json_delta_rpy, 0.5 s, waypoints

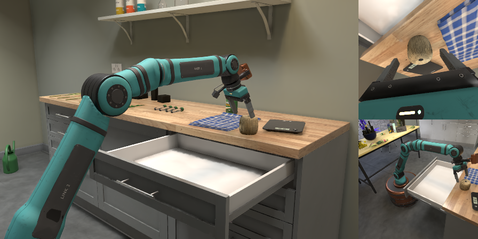R 755 659 246, 37 21 -91, -49 87 0, 106. Camera 543 -695 501, -4 98 -21, 100 4 -1

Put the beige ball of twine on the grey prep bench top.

{"arm": {"position": {"x": -30.4, "y": -29.2, "z": 41.4}, "rotation": {"roll": 0.2, "pitch": 0.0, "yaw": 0.0}}}
